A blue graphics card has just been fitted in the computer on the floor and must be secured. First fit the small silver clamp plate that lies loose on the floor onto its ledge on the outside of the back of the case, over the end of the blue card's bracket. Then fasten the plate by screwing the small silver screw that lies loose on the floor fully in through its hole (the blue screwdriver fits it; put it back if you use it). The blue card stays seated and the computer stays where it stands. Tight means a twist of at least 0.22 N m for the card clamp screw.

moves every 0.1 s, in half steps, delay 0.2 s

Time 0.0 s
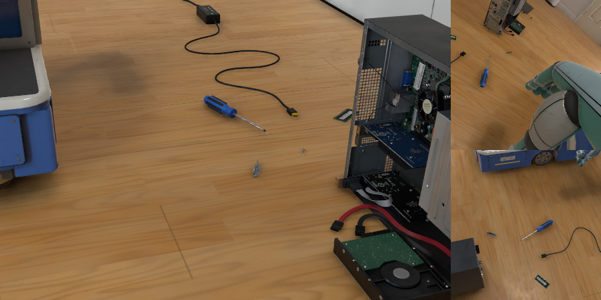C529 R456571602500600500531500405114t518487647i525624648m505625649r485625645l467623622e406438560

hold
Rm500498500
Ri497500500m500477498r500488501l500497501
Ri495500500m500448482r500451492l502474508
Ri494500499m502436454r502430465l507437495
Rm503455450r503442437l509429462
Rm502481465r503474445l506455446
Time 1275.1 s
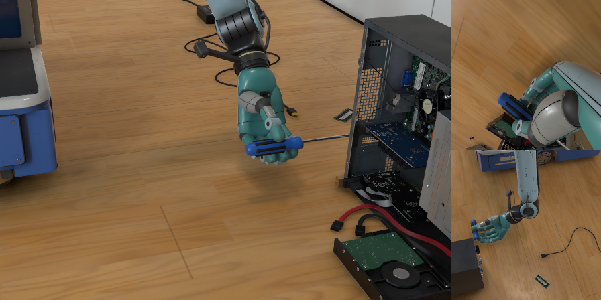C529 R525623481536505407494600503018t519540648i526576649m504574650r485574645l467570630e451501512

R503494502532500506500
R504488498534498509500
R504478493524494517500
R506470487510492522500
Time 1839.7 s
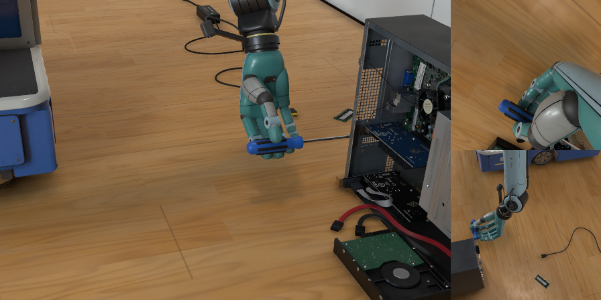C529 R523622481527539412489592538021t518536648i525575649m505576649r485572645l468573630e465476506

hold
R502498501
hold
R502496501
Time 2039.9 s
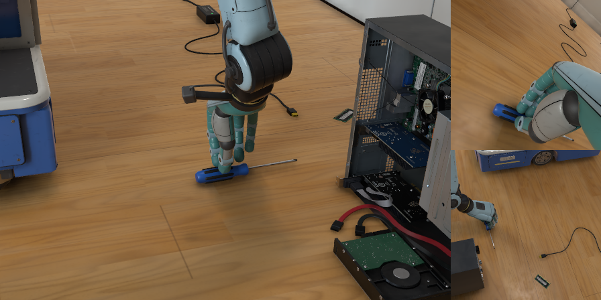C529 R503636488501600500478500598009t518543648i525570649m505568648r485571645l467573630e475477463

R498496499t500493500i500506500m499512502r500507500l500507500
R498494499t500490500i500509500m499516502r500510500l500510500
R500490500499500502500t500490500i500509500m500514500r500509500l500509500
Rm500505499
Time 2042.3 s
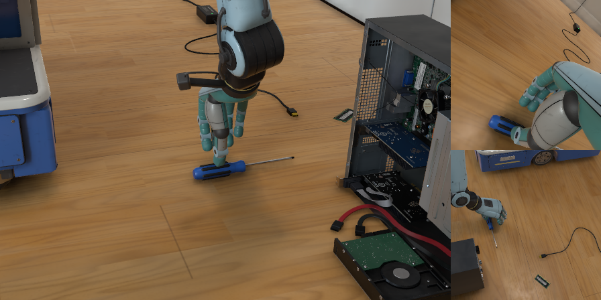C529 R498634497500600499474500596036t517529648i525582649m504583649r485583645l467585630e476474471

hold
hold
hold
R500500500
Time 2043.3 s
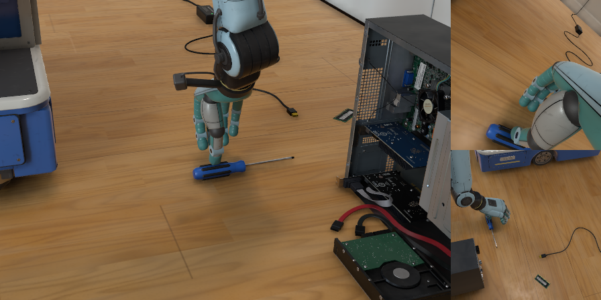C529 R498635499500600500473500596036t518529648i525582649m504583649r485583645l467585630e476475472

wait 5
R501500494
R502500489
R505500484
R505500484
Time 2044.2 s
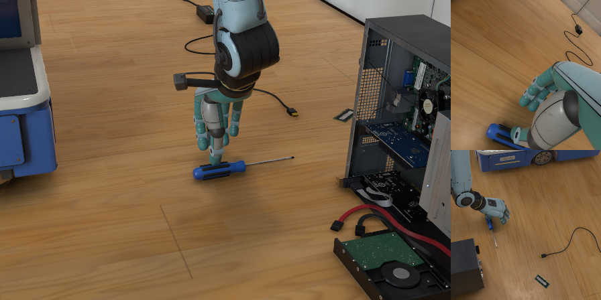C529 R498635498500600500473500596036t518529648i525582649m504583649r485583645l467585630e476475472

hold
hold
hold
R501500498501500498500
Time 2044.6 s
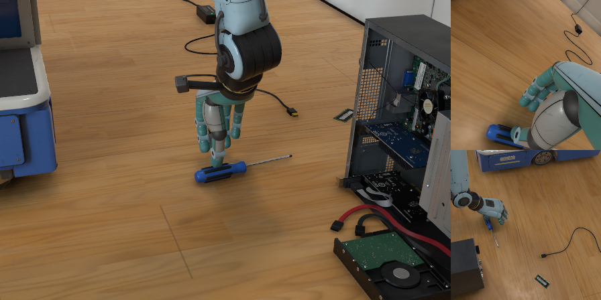C529 R498635496500600500473500596036t518529648i525582649m504583649r485583645l467585630e476475470

hold
hold
Rt500499501
hold
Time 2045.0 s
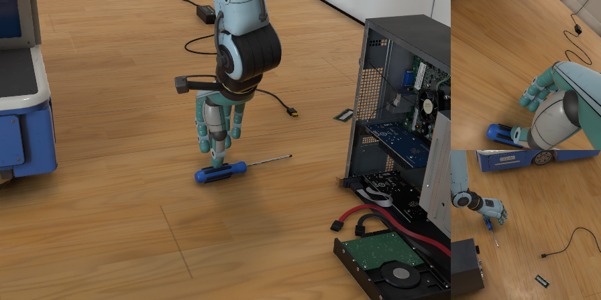C529 R499635496500600500473500596036t518529648i525582649m504583649r485583645l467585630e476475470

R500500496
R502502492t500499500
R503502488
R504502486
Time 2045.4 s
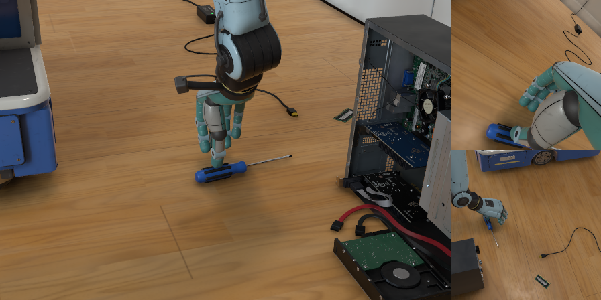C529 R499635496501600500473500596035t518530648i525582649m504583649r485583645l467585630e476475470

Rt500498500
hold
Rt500498500
R501502498
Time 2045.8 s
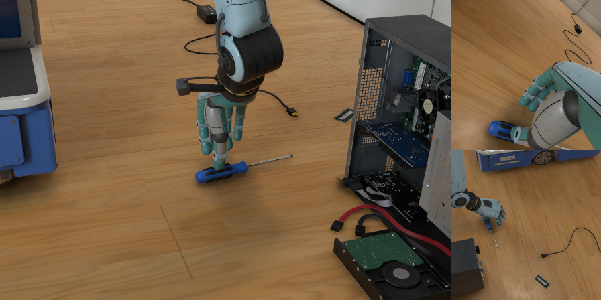C529 R499635494500600500473500596036t518529648i525582649m504583649r485583645l467585630e476475468

hold
hold
R500492500
R501486498t501499500
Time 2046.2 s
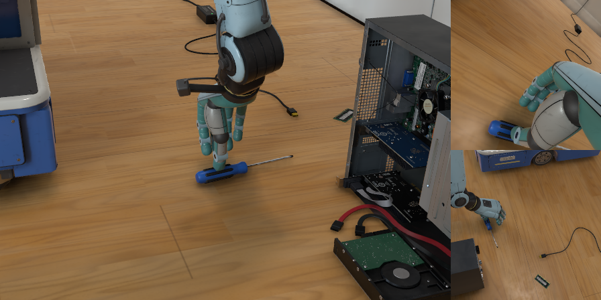C529 R499635494500600500473500596036t518529648i525582649m504583649r485583645l467585630e476475468

R505486489
R509492477
R513498468t500501500
R514500466
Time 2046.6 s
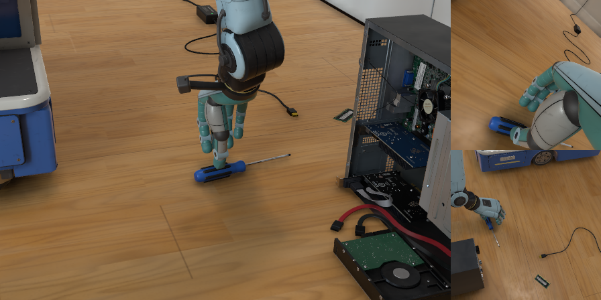C529 R500634493501600500473500596037t518528648i525582649m504583649r485583645l467585630e476474467

R511500474
R507500485
hold
hold
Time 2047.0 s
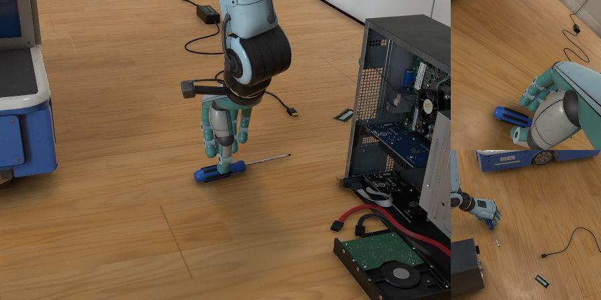C529 R502634488500600500473500596036t518529648i525582649m504583649r485583645l467585630e476475464

hold
R496498518500498500500
R493498538500494500500
R490500555500492500500
R490502558500492500500
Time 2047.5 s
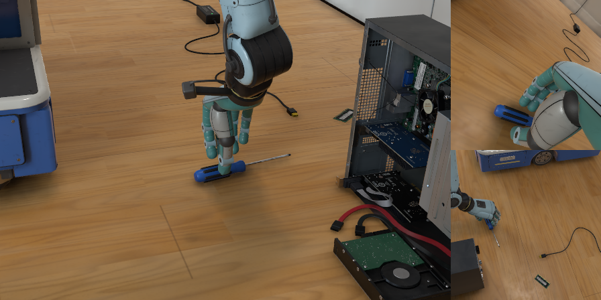C529 R502634489500600500473500596036t518529648i525582649m504583649r485583645l467585630e476475465

R492506544500494500500
R496508526
R498510511
R498510503
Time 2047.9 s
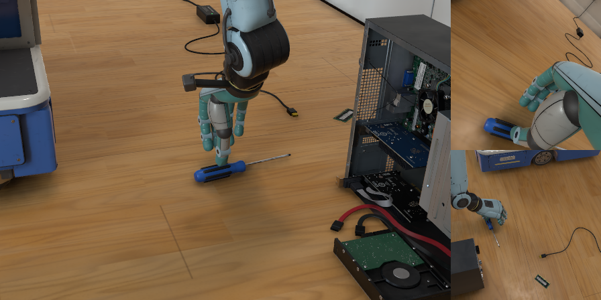C529 R500634497500600500469500595036t518529648i525582649m504583649r485583645l467585630e476475471

hold
hold
hold
R502502497t499500500
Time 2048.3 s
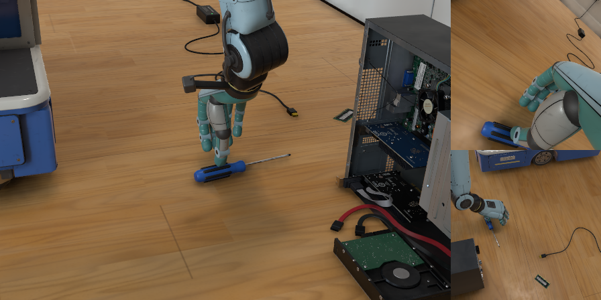C529 R500635498500600500469500595036t518529648i525582649m504583649r485583645l467585630e475476472

R505502491
R506502487
R507502485
R507502488
Rt499498501
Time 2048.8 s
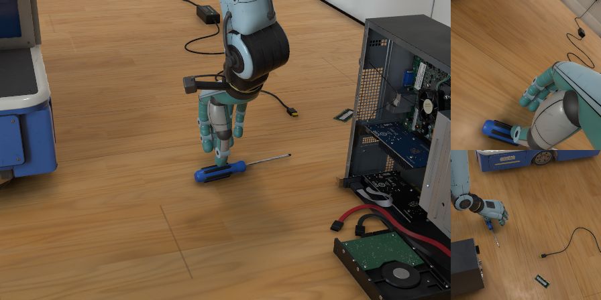C529 R500635497500600500469500595034t518530648i525582649m504583649r485583645l467585630e475476471

Rt499497501
R501502498
Rt499497500
hold
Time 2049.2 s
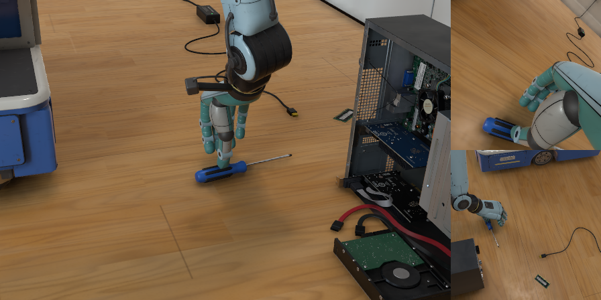C529 R501635496500600500469500595035t518530648i525582649m504583649r485583645l467585630e475477470

hold
R501502494
R504502490
R506504487
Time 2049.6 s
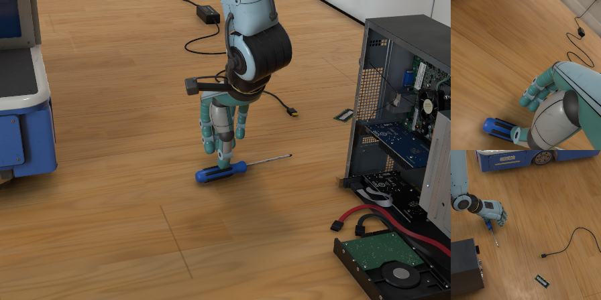C529 R501635496500600500469500595036t518529648i525582649m504583649r485583645l467585630e475477470

R506504487
R505504489
hold
Rt500500501
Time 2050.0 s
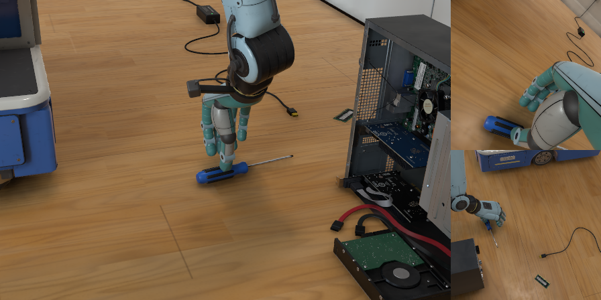C529 R502636494501600500469500595038t517527648i525582649m504583649r485583645l467585630e475477469

R500502500t500501501
Rt500502500
Rt501502499
R500498500t501502499
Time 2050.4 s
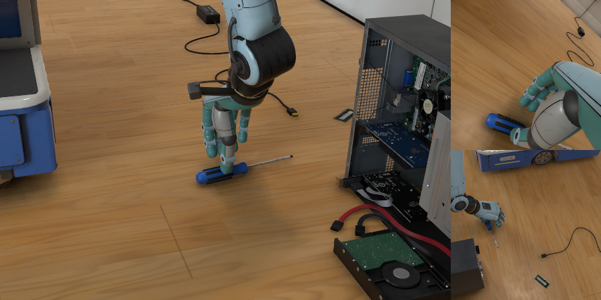C529 R502636493500600500469500595038t517527649i525582649m504583649r485583645l467585630e475478468

R500490500
R499484497
R499484490500496500500
R498488480500490500500
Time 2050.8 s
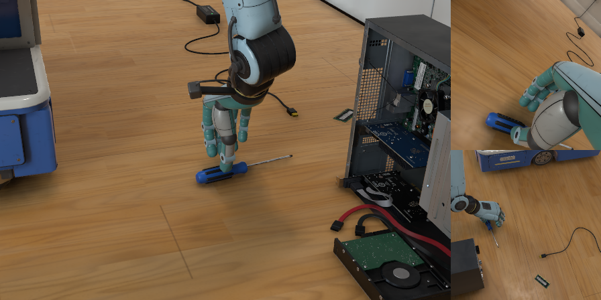C529 R502635493500600500469500595036t518529648i525582649m504583649r485583645l467585630e475477468

R501494472500486500500
R500498469500484500500
R500500477
hold
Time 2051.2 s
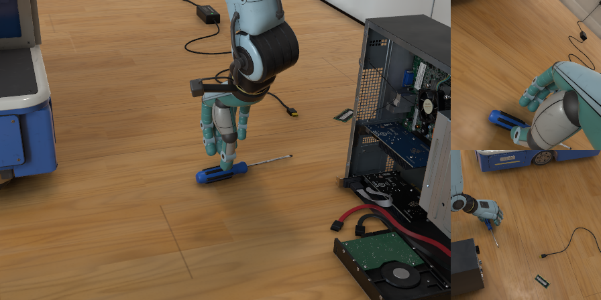C529 R502634490501600500463500593036t518529648i525582649m504583649r485583645l467585630e475476466

hold
hold
hold
R499510502499496502500
R500520504499492502500t500501500i500499500m500498500r500498500l500498500
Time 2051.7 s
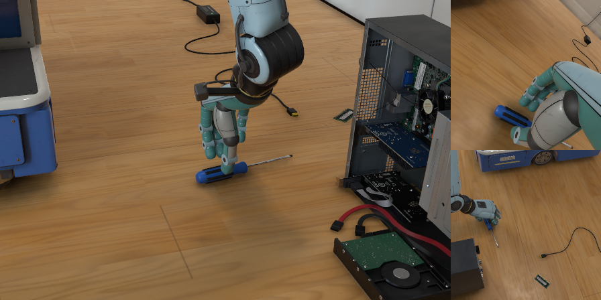C529 R502634488500600500461500592036t518529648i525582649m504583649r485583645l467585630e475477466

R499532506499492502500t500502500m500499500
R500536504t501509498i500496499m500497499
R502532501t500501500i500499500m500498500
R500524500t500505499i500498499m500498499
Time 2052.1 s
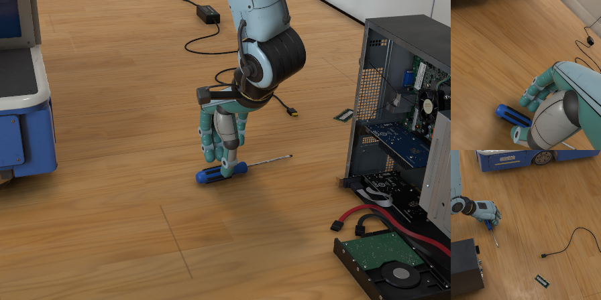C529 R502637489500600500458500591033t518530648i525581649m504582649r485581645l467584630e474482467

R500514500t499497501i500502501m500500501
Rt500501500i500500501m500499500
Rt500497501i500501501m500500501
hold
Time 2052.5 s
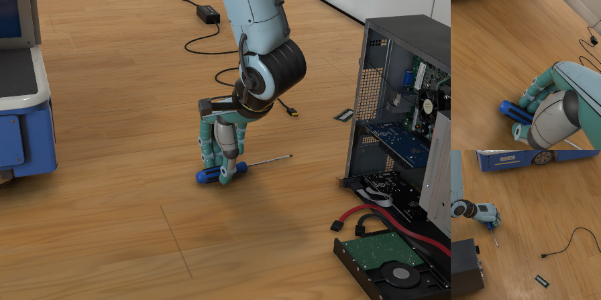C529 R502640489499600500457500590029t518534647i525580649m504580649r485581645l467583630e472486467

Rm500501500
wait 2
Rt500503500i500496500m500496500r500496500l501496500
Rt500505499i500497499m500498499
Rt500501500i500498500m500499500r500499500l500499500
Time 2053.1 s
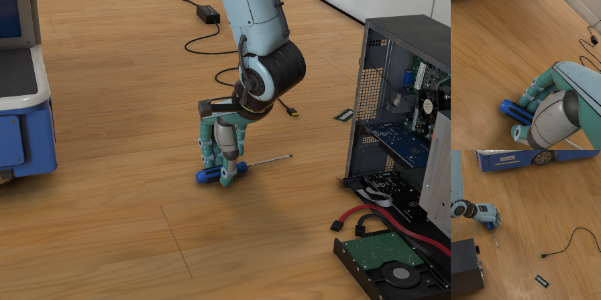C529 R502641489500600500457500590030t518532648i525580649m504580649r485580645l467583630e472486467

Rt500502500i500498500m500499500r500499500l500499500
Rt500507498i500495499m500497499r500494500l500495500
Rt501514496i500492498m500495499r500499500l500499500
Rr500496500l500496500
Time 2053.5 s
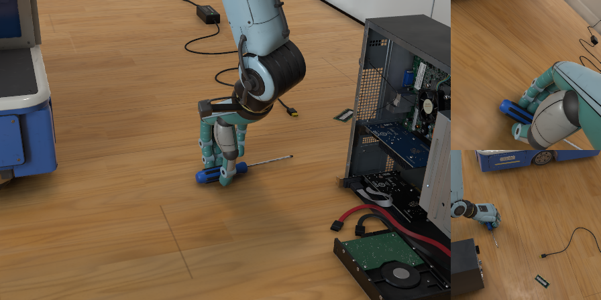C529 R502641489500600500457500590024t518535648i525577649m504578649r485577645l467579630e472486467

Rt501510497r500497500l500497500
Rt500508499i500494499
Rt500506499i500495499m501497499
Rt500506499i500496499
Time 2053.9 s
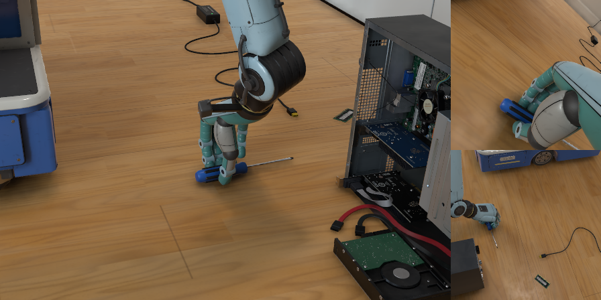C529 R502641489500600500457500590022t519536647i525576649m504577649r485573645l467575630e472486467

Rt500508498i500495499
Rm500498499
hold
Rt500507498i499496498
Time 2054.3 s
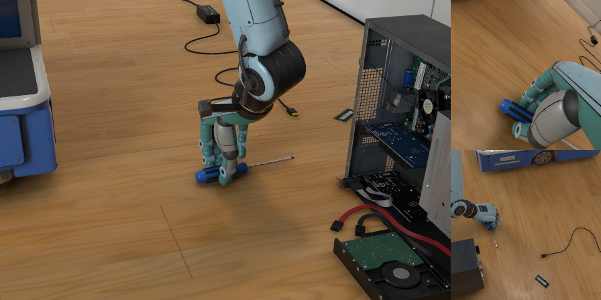C529 R502641489500600500457500590023t518536648i525576649m505577649r485573645l467574630e472486467

hold
hold
Rt500510497i500495499
Rt501513496i500492498m500497499r500498499
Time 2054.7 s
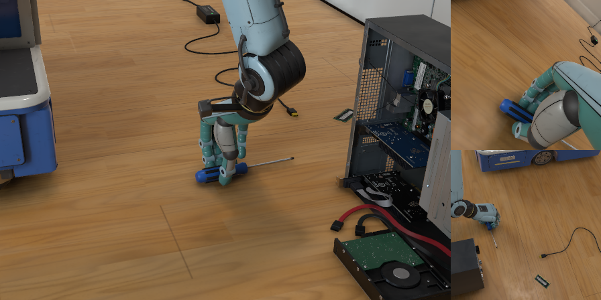C529 R502641489500600500457500590023t519536648i524576649m505577649r485572645l467574630e472486467

Rt501514496m500496499
Rt501517495i500489497m500495498
Rt500518495r501498499
Rt500519494i500488497m500494498l500499500
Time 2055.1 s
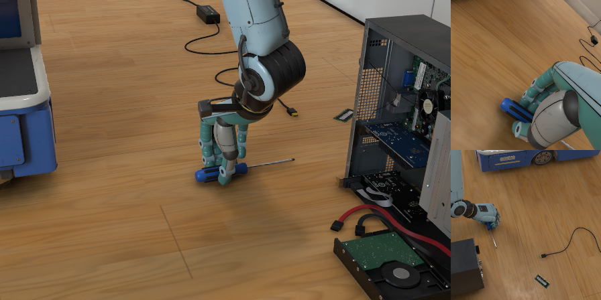C529 R502641489500600500457500590021t519537647i525576649m505576649r485572645l467574630e472486467

hold
hold
hold
hold
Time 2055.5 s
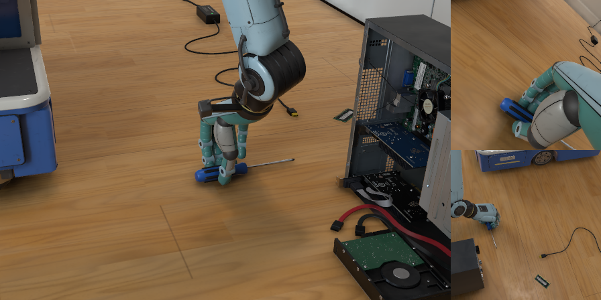C529 R502641489500600500457500590021t519537647i525576649m504576649r486572644l467573630e472486467

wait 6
R500496500
R500494500
R500488500
R500484500
R500478500
R500474500
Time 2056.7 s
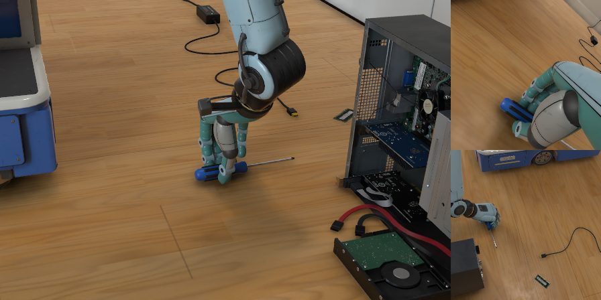C529 R502640489500600500457500590021t519537647i525576649m504576649r486572644l467573630e473484467

hold
R500488500
hold
hold
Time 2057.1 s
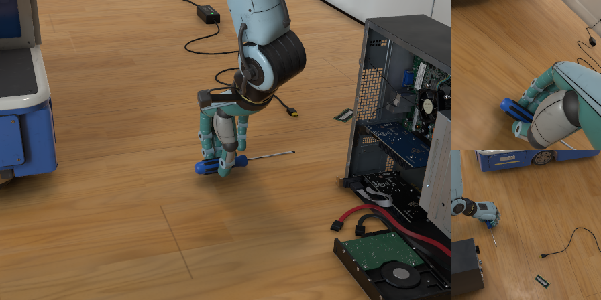C529 R502636489500600500457500590021t519537647i525576649m504576649r486572644l467573630e474480467

hold
R511480493489506495500
R522462488476512490500
R529448483466516483500
R529446483459516482500
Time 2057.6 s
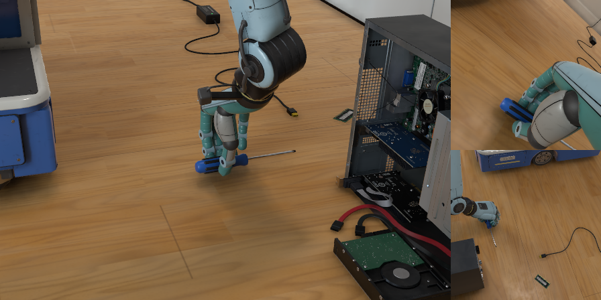C529 R503635488501600496459505591021t519537647i525576649m504576649r486572644l467573630e475476468

R523458486455512482500
R520468491454506483500
R516478493451502484500
R512484496452500487500
